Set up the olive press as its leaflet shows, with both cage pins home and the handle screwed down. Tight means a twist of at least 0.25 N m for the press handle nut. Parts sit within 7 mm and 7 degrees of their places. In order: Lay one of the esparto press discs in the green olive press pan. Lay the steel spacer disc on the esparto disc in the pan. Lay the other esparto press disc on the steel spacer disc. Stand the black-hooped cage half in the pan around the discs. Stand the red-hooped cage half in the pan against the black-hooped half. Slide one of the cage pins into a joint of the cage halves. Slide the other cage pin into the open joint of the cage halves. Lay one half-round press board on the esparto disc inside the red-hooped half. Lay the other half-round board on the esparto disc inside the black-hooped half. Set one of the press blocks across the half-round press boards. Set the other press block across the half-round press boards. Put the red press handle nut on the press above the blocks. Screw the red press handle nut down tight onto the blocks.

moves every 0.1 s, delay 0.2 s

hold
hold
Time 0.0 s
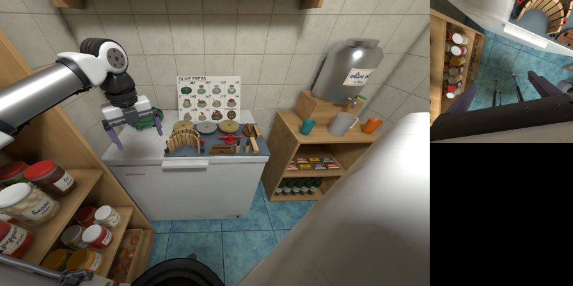C541 R440573337500600500583500556110e408539256 E465541

Re498504502
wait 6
R504500501500501498500
R513499504501503494500e500502503
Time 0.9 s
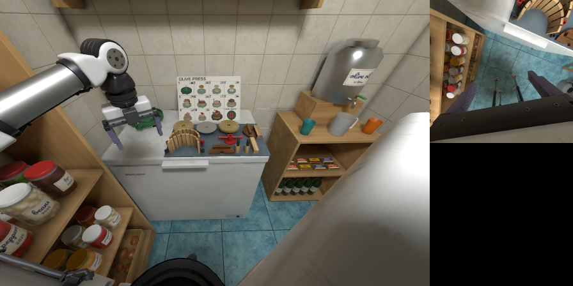C541 R440573337500600500583500556110e408540256 E465541

R525497507502506489500e501501505
R537494510503509484500e502500507
R548490511504511479500e502500510
R558484512505512474500e502501512
R565475513506513470500e502502514
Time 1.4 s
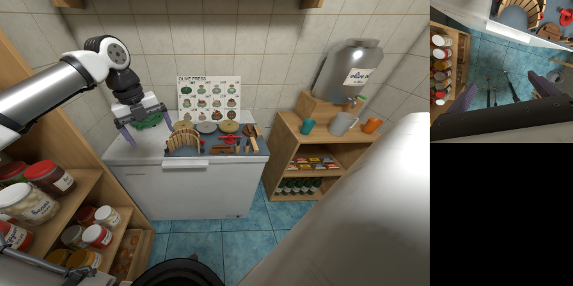C541 R451571340518598502586483548110e408540258 E465541

R570465513507513466500e503502515
R572455513508511463500e504501516
R570444513508509461500e504502516
R563435513507507460500e505502517
R555428514506504460500e505502518
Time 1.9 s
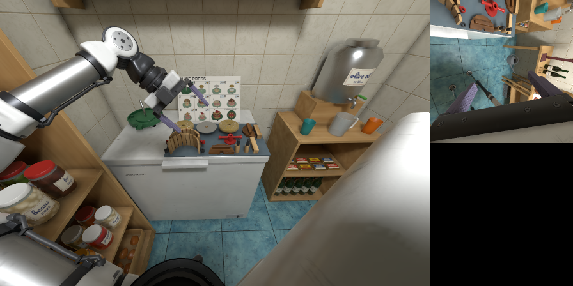C541 R485555346568574503570434526110e410540265 E465541

R544425515505501461500e505502517
R533426517503498463500e505503516
R523431519501497466500e506503516
R515437520500495469500e505503514
R508446520498495473500e504502511
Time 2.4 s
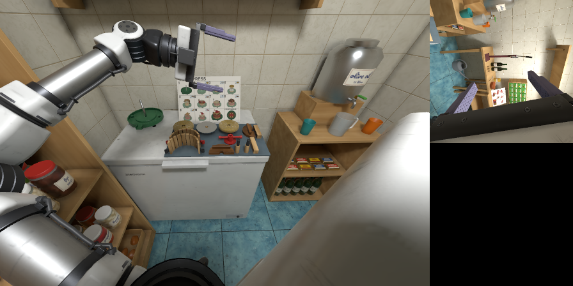C541 R509516355599511505510402517110e414540276 E465541

R502456518497495478500e503503509
R500466516497495483500e503502508
R499477513498496488500e502502505
R499486508499497492500e501502503
hold
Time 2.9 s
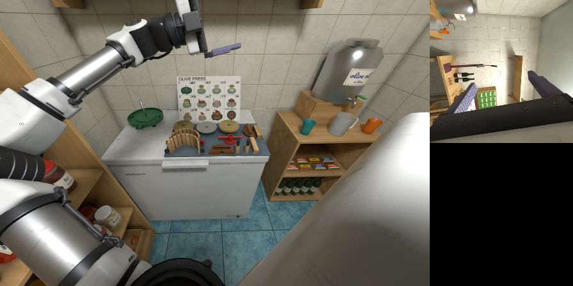C541 R511496363597479513476405520110e416541280 E465541

hold
hold
R491505516499492501460e497505499
R480510533499483502460e494510498
R466511547500474502460e490518498
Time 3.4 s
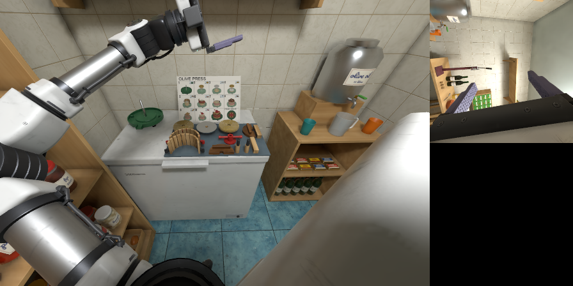C541 R510494366595475519471406519110e416541281 E465541

R457506551501469500460e490519498
R448496550503467496460
R442486543504468491472
R439473532506472485500
R441462520507477479500
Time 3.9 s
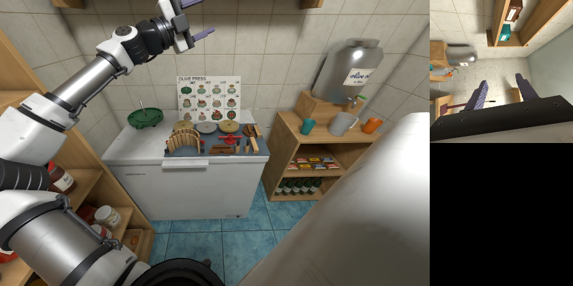C541 R491496388577472558464407503053e412548280 E465541

R448454508507485473500
R456450498507493468500
R464448491505504462500
R469450487504514458500
R476456487502524457500
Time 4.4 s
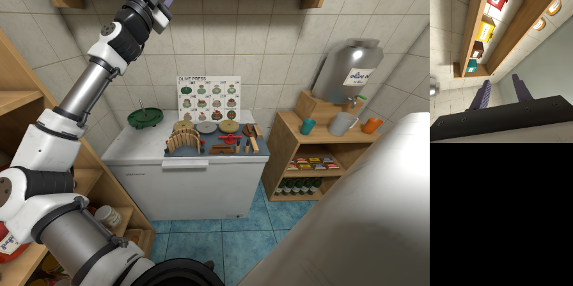C541 R465475394539441570430431481046e411562286 E465541

R480464489501530458500
R484472492500535460500
R486479495500539461500
R487484498501543462500e544519537
R488489501501545462500e547517535
